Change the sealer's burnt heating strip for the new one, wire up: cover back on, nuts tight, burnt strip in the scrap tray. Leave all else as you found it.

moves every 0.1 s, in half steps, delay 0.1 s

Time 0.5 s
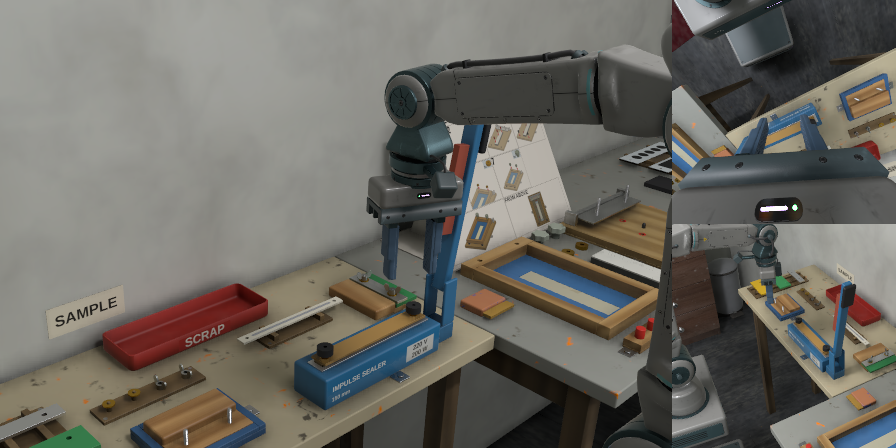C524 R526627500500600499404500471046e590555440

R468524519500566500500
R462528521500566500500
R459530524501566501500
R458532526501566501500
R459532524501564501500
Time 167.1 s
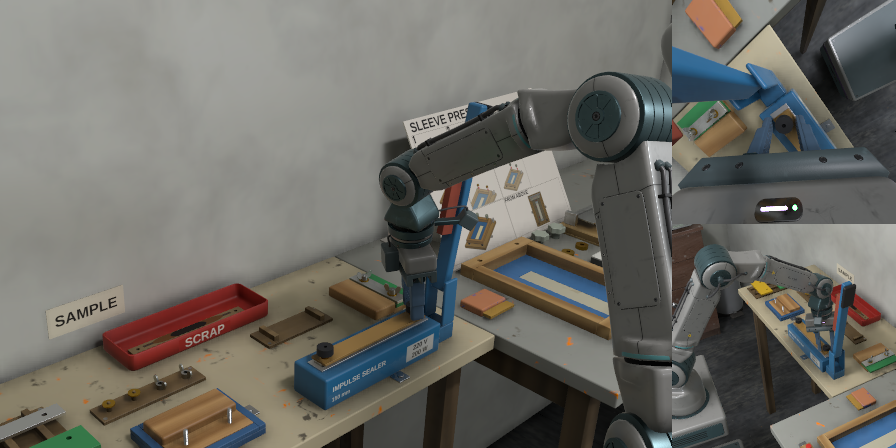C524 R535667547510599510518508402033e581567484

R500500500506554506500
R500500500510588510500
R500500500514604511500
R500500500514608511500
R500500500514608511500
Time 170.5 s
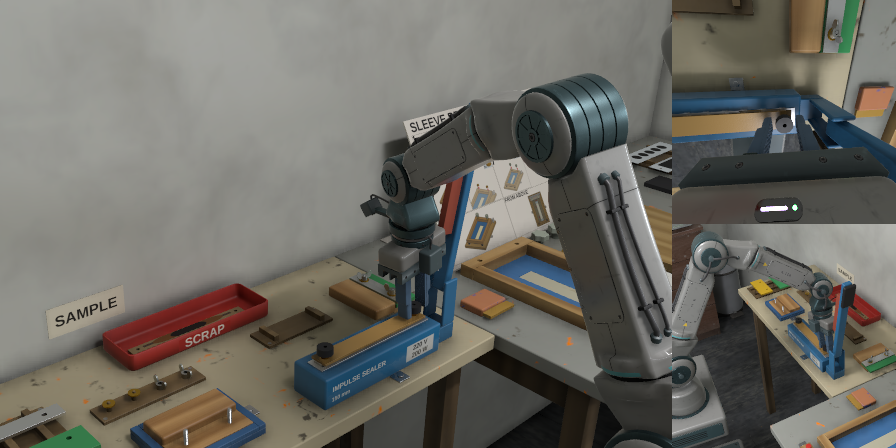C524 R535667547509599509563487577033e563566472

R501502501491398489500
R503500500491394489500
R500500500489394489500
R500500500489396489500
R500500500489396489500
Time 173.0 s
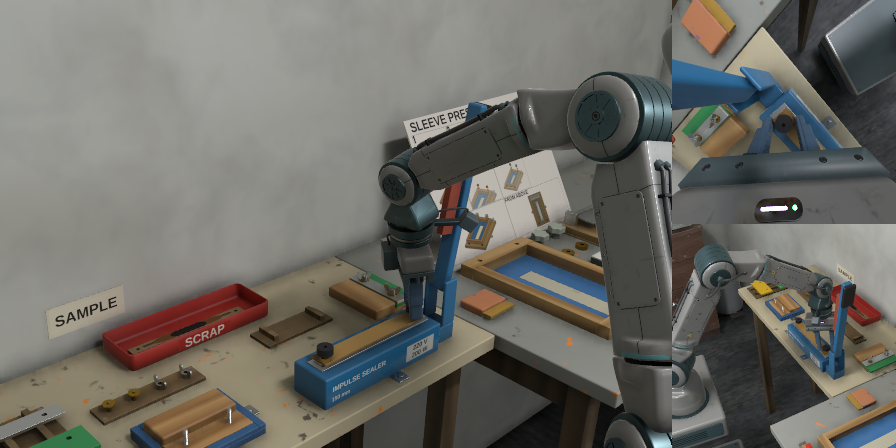C524 R535667547510599510511509401033e581567484

R500500500503518503500
R500500500506552506500
R500500500510586510500
R500500500513602510500
R500500500514606511500
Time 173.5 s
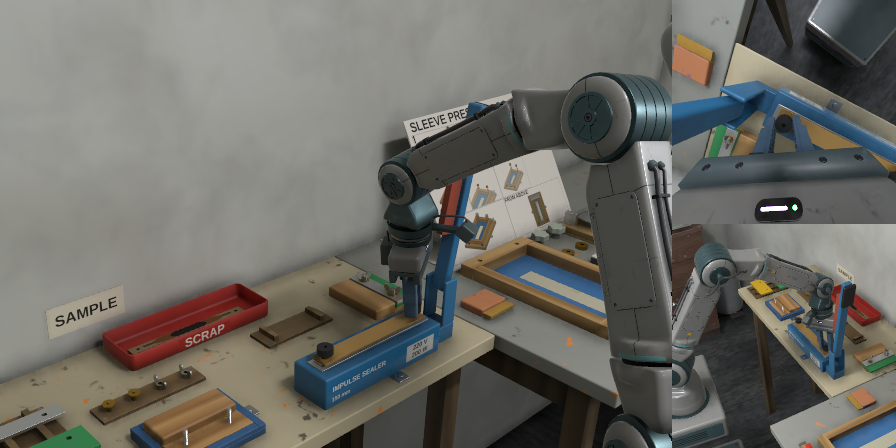C524 R535667547510599509464512407023e579567483

R500500500514606511500
R500500500513606510500
R500500500513606510500
R500500500513606510500
R500500500513606510500
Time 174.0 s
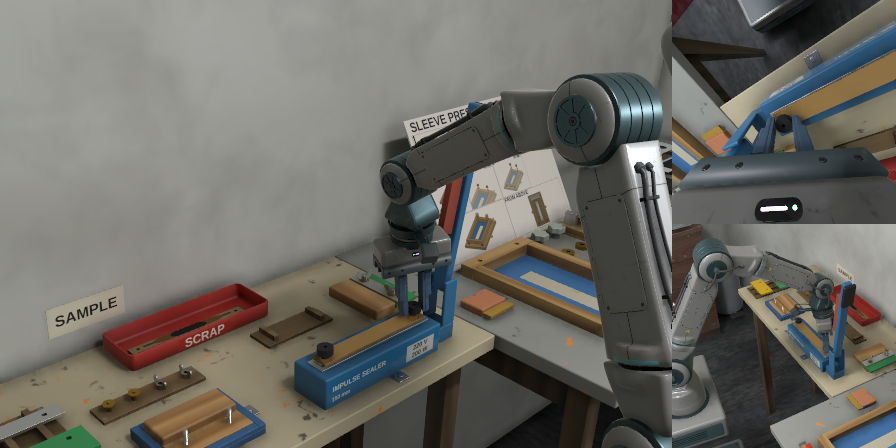C524 R535667548510599509402511481023e574566479

R500500500510606510500
R499500499510604510500
R499500499510604510500
R499500499511606511500
R499500499511606511500e490500493
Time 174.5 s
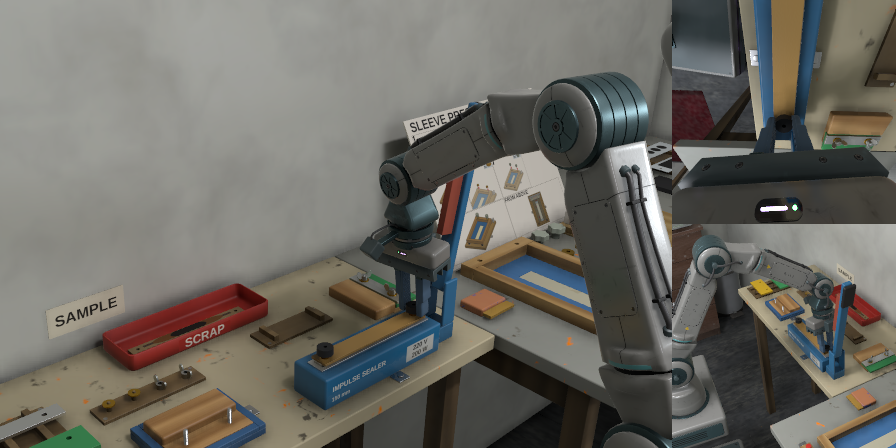C524 R536667548511599509430501572022e570566476

R499500499513606513500
R500500500514606514500
R500500500516606513500
R500500500514606511500
R500500500516606510500
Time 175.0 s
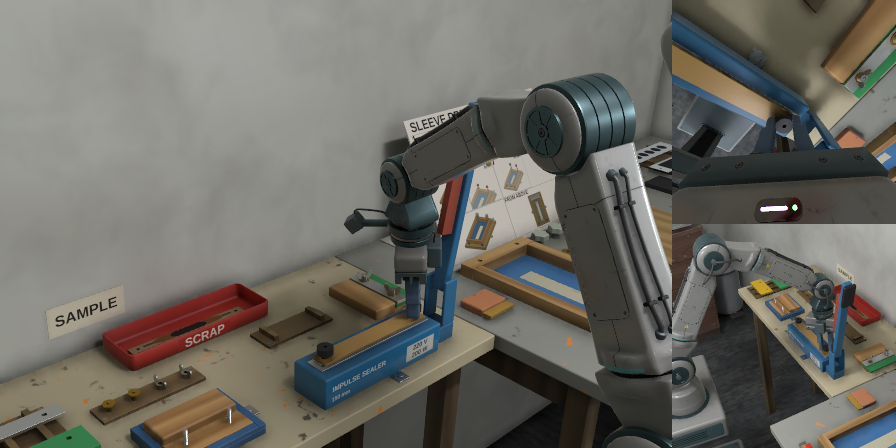C524 R536667547510599507522490597023e566566474

R500500500514598508500
R500500500509562506500
hold
R500500500503504500500
hold
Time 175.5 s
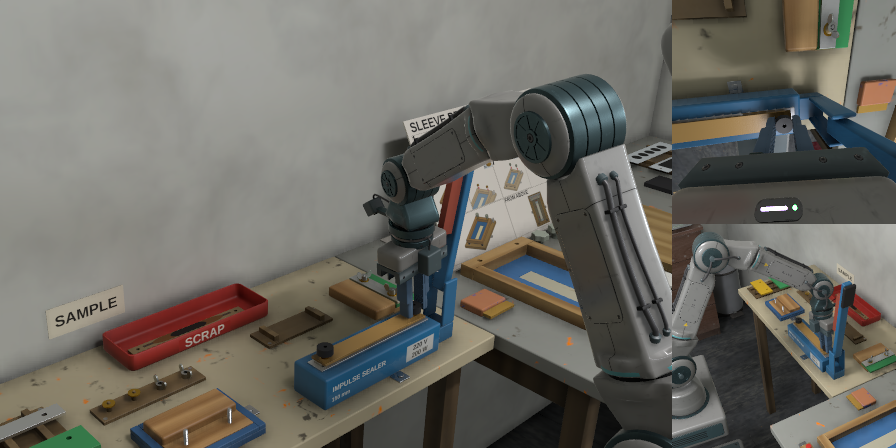C524 R536667548509599508571488569023e562567472

hold
R500500500501492499510
R500500500500480497500
R500500500497448494500
R500500500494416492500
R501500501491402489500
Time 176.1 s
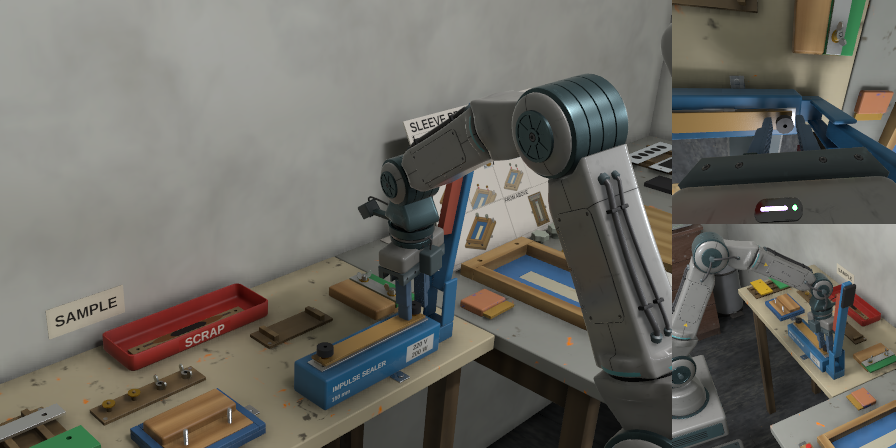C524 R535668547510599509557487581033e563566472

R501500501491400489500
R500500500490400490500
R500500500489400489500e521500513
R500500500489398489500
R500500500490398490500
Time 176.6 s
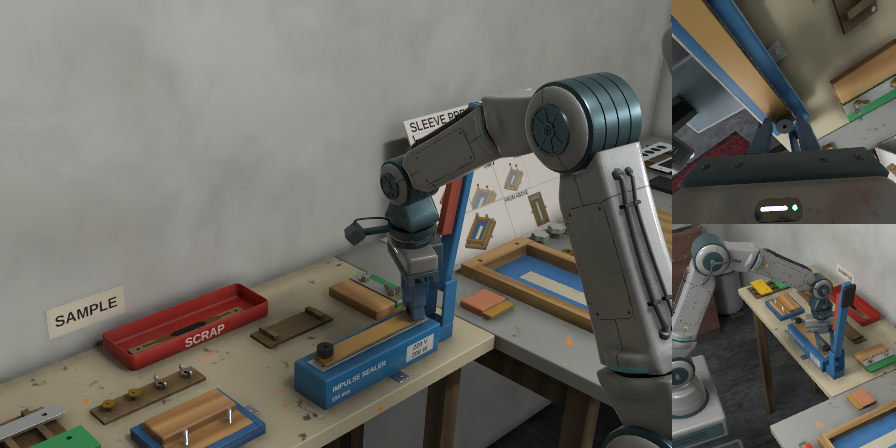C524 R535668547510599509468494594033e568566475

R500498500490400490500
R500500500489400489500
R500500500489398489500
R500500500490398490500
R500500500490400490500
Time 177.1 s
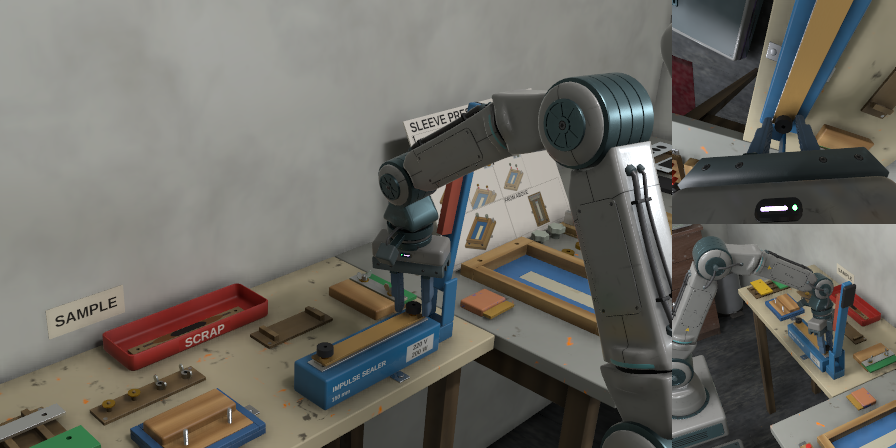C524 R535668547511599509404508528033e572566478

R500500500490406490500
R500500500493440493500
hold
R500500500500498500500
hold
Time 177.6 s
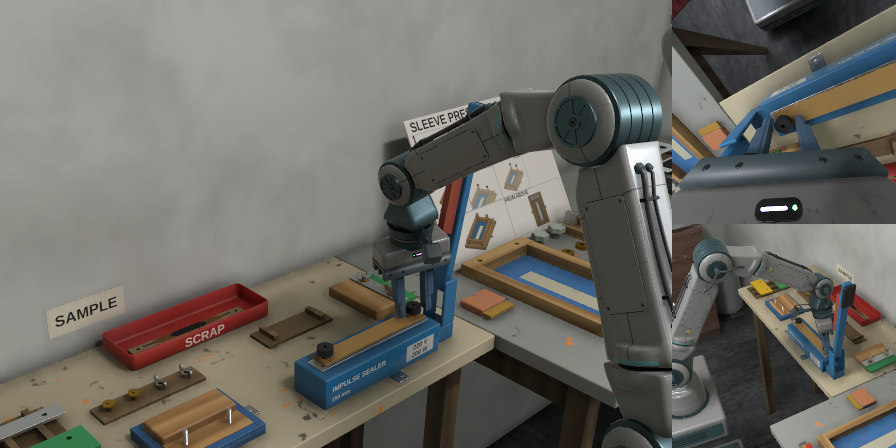C524 R535667547511599509407513465033e574566479

R500500500500502500467
R500500500501508501500
R500500500503518503500
R500500500506552506500
R500500500509588508500
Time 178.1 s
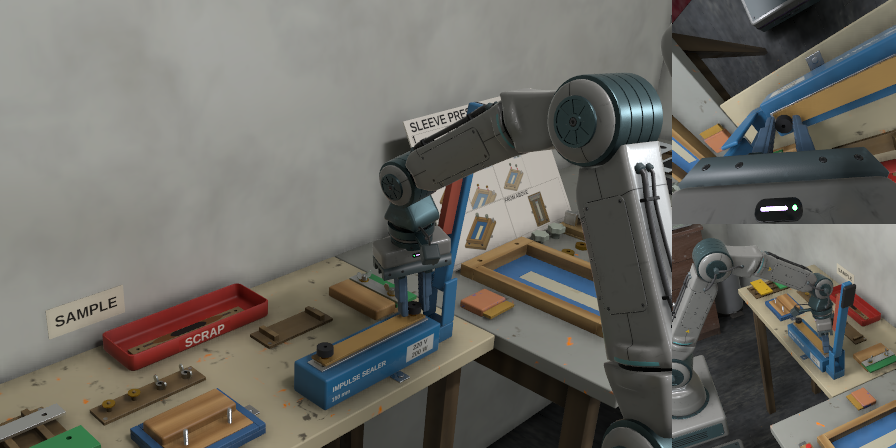C524 R535667547510599510405513471025e574566479

R500500500510604510500
R500500500511606511500e489498494
R500500500511606511500
R500500500511606511500
R500500500511606511500
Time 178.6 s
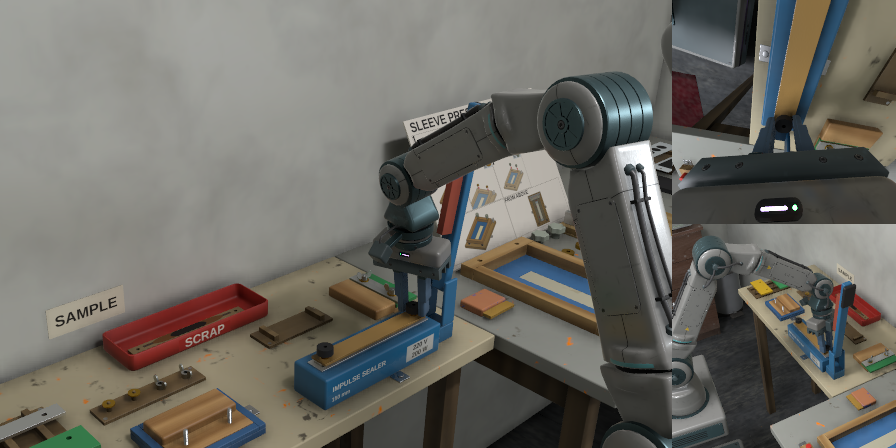C524 R535667547511599509419503558024e571566477

R500500500513606513500
R500500500513608513500
R500500500514608511500
R500500500514606511500
R500500500516598510500
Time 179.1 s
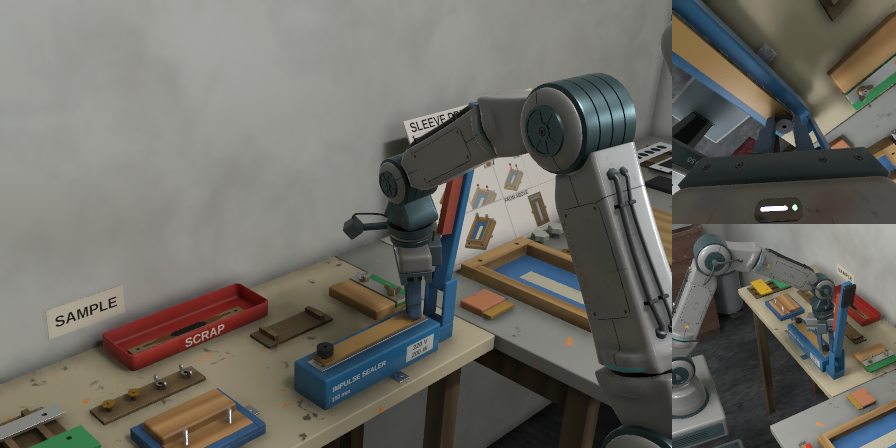C524 R535668547511599507505493600024e566566475

R500498500511562506500
R500498500507524501500
hold
hold
R500498500503492497510
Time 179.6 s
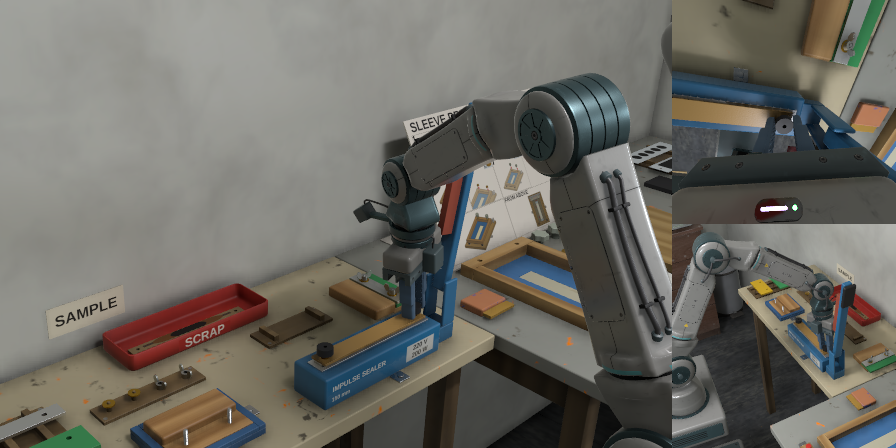C524 R535668548509599508551489585025e564566473

R500498500501480496509
R500500500499454493500
R501500501494426492500
R501500501491412492500
R500500500491412492500
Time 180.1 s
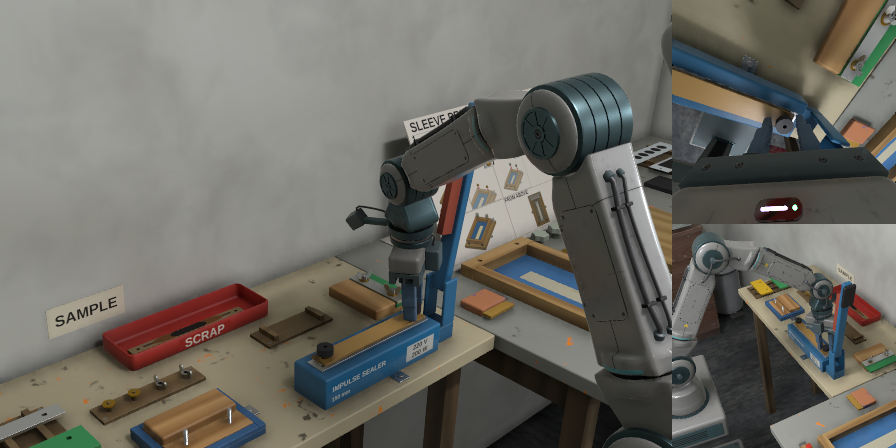C524 R535668548510599509520489597034e565566473

R500500500493412490500e520500511
R500500500491410492500
R503500500487410496500
R500500500484410499500
R499500499486410500500
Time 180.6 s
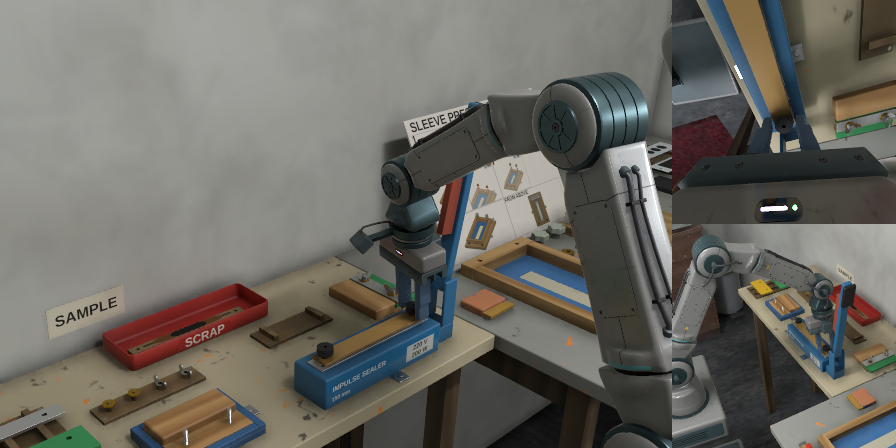C524 R535668547509599508440499580034e570566476

R499500499487410504500
R500500500489410506500
R501500501490416507500
R500500500493446504500
hold
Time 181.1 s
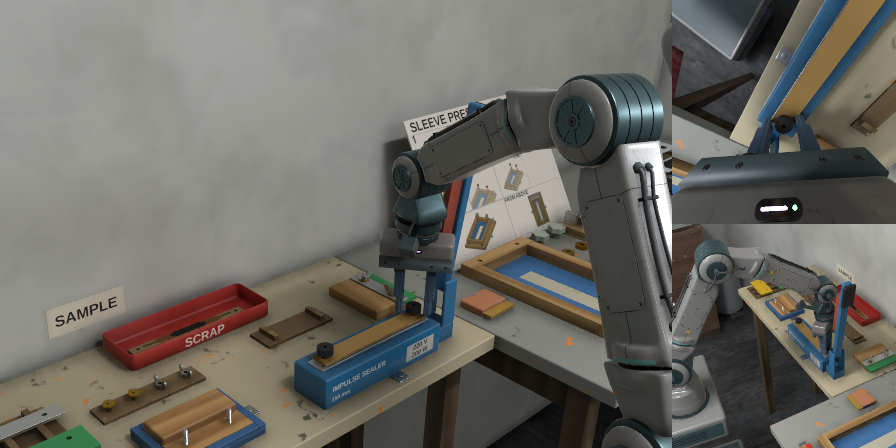C524 R535668547501600501401501510034e576567481

hold
hold
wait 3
R500502500
hold
hold
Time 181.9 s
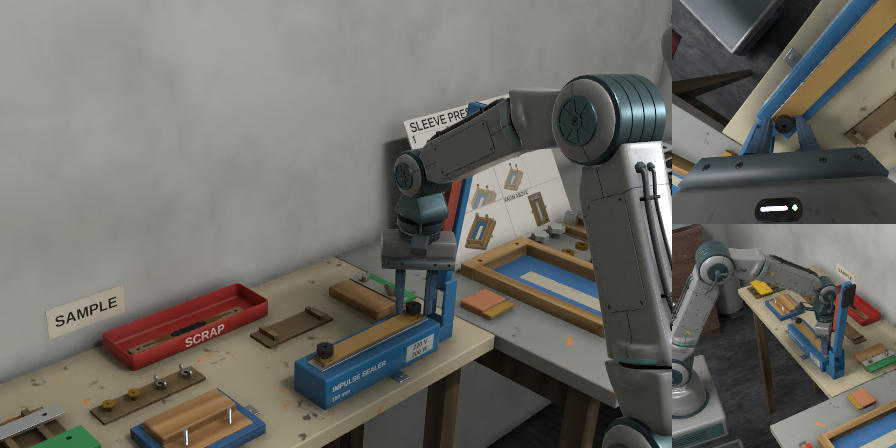C524 R535668547500600500400500502034e576567481

hold
R500500500500500500467
hold
hold
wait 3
R500500500500522500500
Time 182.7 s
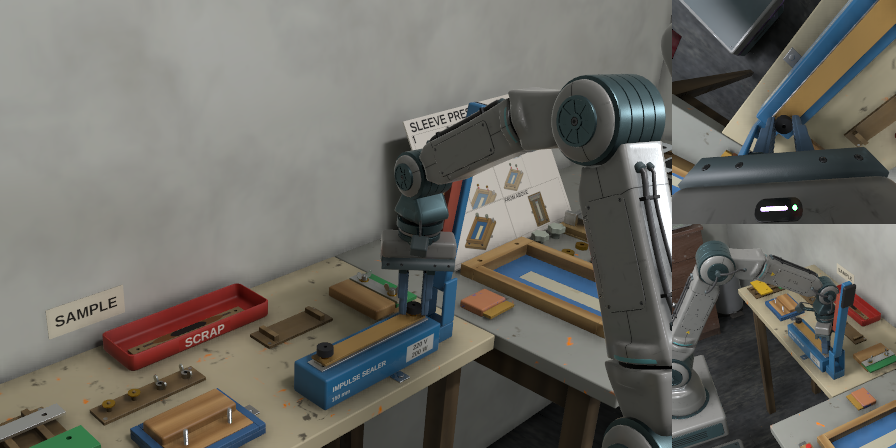C524 R535668547500600500400500502023e576567482

R500500500500546500500
R500498500500556500500
R500498500500556500500
R500498500500556500500
R500498500501556501500
